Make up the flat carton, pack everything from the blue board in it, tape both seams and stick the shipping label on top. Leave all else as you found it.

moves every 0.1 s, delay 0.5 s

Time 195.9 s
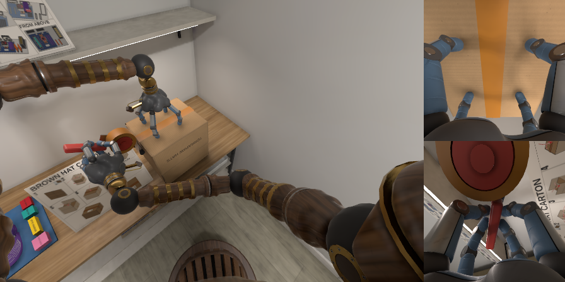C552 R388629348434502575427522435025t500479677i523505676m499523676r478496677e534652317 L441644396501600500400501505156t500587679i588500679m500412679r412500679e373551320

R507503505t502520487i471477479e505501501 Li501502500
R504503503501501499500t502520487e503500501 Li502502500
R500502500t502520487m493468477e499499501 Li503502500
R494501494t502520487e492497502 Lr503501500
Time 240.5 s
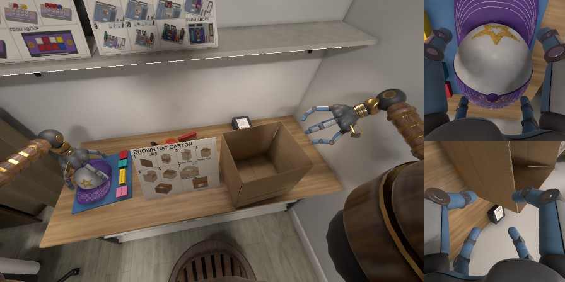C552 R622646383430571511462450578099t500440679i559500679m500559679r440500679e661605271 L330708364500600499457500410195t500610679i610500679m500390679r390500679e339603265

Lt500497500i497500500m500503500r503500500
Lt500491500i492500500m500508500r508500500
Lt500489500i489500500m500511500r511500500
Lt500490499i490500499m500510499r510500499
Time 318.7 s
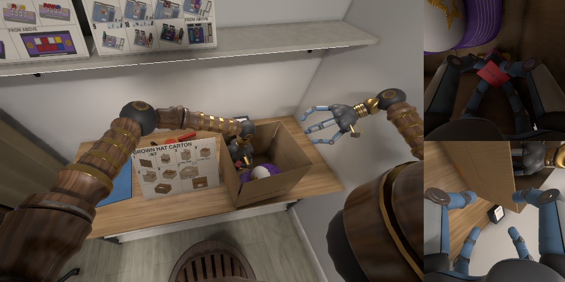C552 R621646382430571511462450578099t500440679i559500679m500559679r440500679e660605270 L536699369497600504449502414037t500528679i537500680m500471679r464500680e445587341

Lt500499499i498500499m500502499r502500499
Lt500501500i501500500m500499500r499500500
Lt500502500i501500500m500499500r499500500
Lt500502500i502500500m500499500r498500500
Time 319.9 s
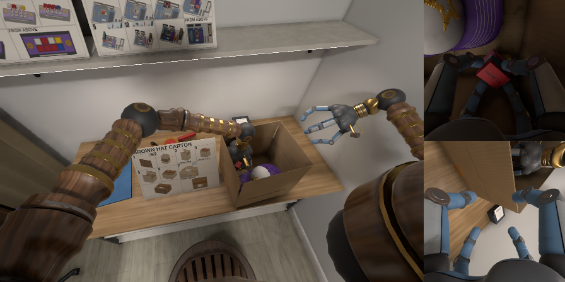C552 R621646382430571511462450578099t500440679i559500679m500559679r440500679e659605270 L536701369497600504449502414052t500535678i543500680m500464679r458500680e446588341

L499485499
L500472499
L500458499e498475505
L499449499e496469505
L499444499e496470504
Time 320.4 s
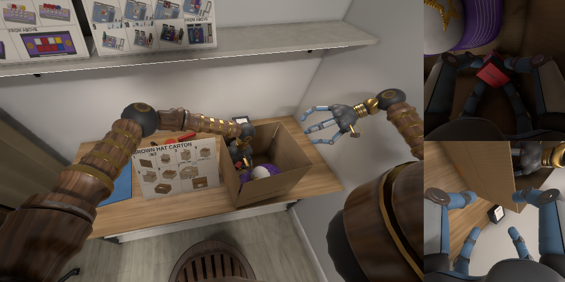C552 R621646382430571511462450578099t500440679i559500679m500559679r440500679e660605270 L536701369497600504449502414062t500540678i542500679m500459679r459500679e446588341

L499451498e496475502
L499473498
hold
hold
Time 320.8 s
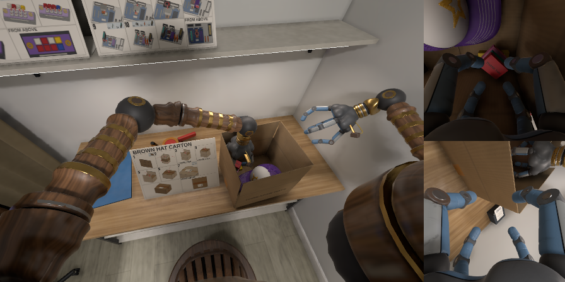C552 R621646382430571511462450578099t500440679i559500679m500559679r440500679e660605270 L536689369497600504449502414062t500540678i541500679m500459679r459500679e443581342

hold
R497499497500498501500t500495500i505500500m500505500r496500500 L499474499t500505500i505500500m500495500r495500500
R494498495500496502500t500490500i511500500m500510500r490500500 L499449498t500511500i510500500m500489500r490500500e497474501
R493498493500495503500t500486500i515500500m500514500r486500500 L498439498501500499500t500515500i515500500m500485500r485500500e495467500
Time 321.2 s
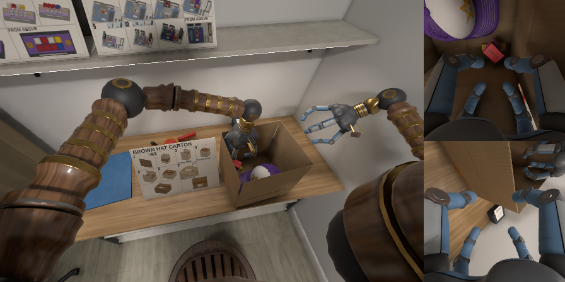C552 R621646382430571511462450578099t500440679i559500679m500559679r440500679e660605270 L536670369497600505448503414062t500540678i541500679m500459679r459500679e440570343

R492499492500494504500i511500500 L496442495501500496500t500517500i517500500m500483500r483500500e486466498
R491500491499493504500 L488451489502500489500t500517500i518500500m500482500r482500500e463472496
R490499492499492505500 L480460483504500482500t500517500i518500500m500482500r482500500e436481491
R488499492500492505500 L475472479505500477500t500512500i514500500m500486500r487500500e426494486
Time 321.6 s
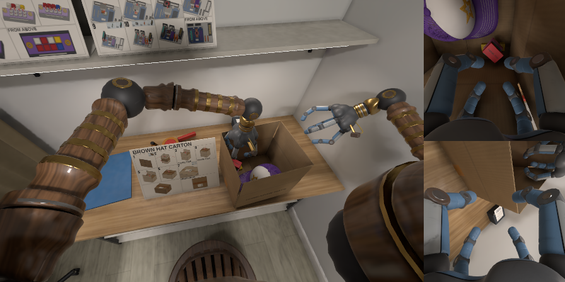C552 R621646382430570510462450578102t500439679i560500679m500560679r439500679e659605270 L536666369497600504449502414064t500542678i542500679m500458679r458500679e439568343

R488499491500493505500 L475482478505501476500r492500500e425496480
R491498491499493505500 L476489478505501475500e425507475
R491500490499492506500 L477499477505501474500e424530470
R490500491500492506500 L478506477505502473500
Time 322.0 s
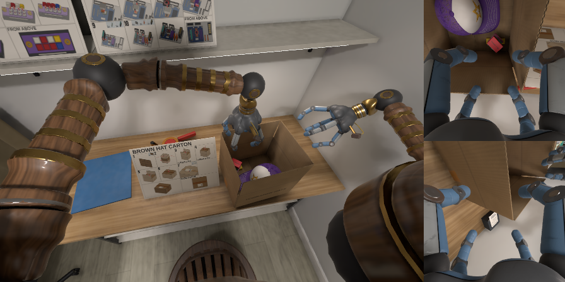C552 R617646379425566504458448575128t500426679i574500679m500573679r426500679e658606272 L534642367505600507449508414104t500562679i561500679m500439679r439500679e428553342

R490500492500493506500 L478513478505502473500
R490499491500493505500 L478518479505501473500
R490499492500493505500 L480521479505501473500e450576441
R492499493500494505500 L486521482505501475500
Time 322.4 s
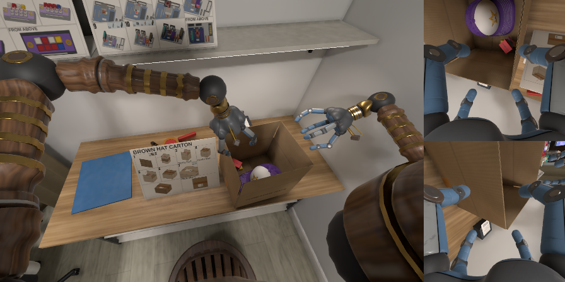C552 R614646375420560494454445570129t500426679i574500679m500574679r426500679e657609275 L526633359539591515456532416129t500574679i574500679m500425679r426500679e396550334

R494500494500495504500 L499519490503501484500
R496500495500496503500 L510516498501500494500
L510509501
R499500499 L504503500500500500500
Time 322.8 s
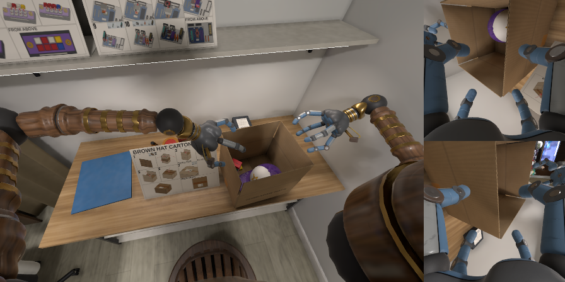C552 R609646372416553485451441564129t500426679i574500679m500574679r426500679e655612278 L517637350571568520472553420130t500574679i575500679m500425679r425500679e365578315

hold
L497499497
hold
hold
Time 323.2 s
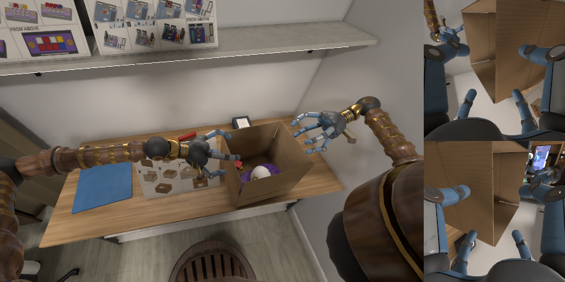C552 R607646370415547479450437560129t500426679i574500679m500574679r426500679e655614281 L517645347586547522485563423130t500574679i575500679m500425679r425500679e358600301

R490498495501500497500e502497497 L510498502499500503500
R479496492502501494500e504498491 L520496505498501506500
R471497490502501492500e503500490 L529497506498501508500
R465501489502500491500e501502492 L534501507498500509500
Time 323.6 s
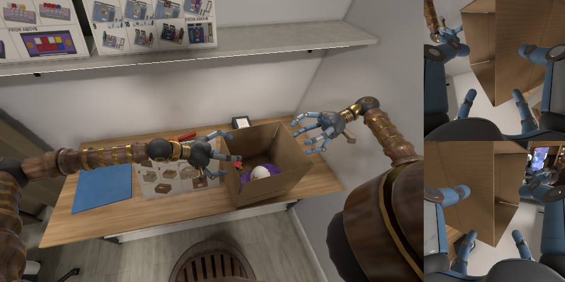C552 R606646369414547478450437560129t500426679i574500679m500574679r426500679e654614281 L518646346586547522485563423130t500574679i575500679m500425679r425500679e358601300

R464507489503500491500e500503494 L535507508498499510500
R464513489503500491500e499504496 L534513507498500510500
R467519490502500491500 L531520507498500509500
R471526492502500491500 L527526506497500509500
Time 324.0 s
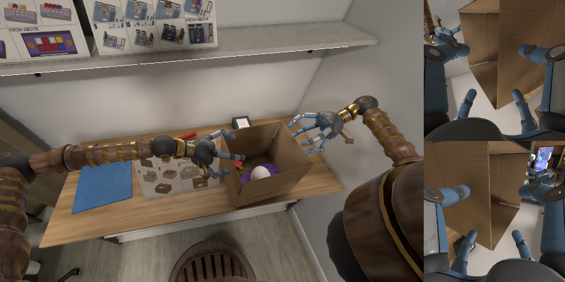C552 R602645368417551479448439560129t500426679i574500679m500574679r426500679e655613278 L522645348584551520482561422130t500574679i575500679m500425679r425500679e363600306

R476531493502500492500 L522531504497500508500e537499520
R482534494502500492500 L516535503498500508500r499503500e532501515
R490534496502500492500r498499501 L509538501498500509500e528503511
R495532498503500492500t500498500 L503538500497500510500r497503501e525502509
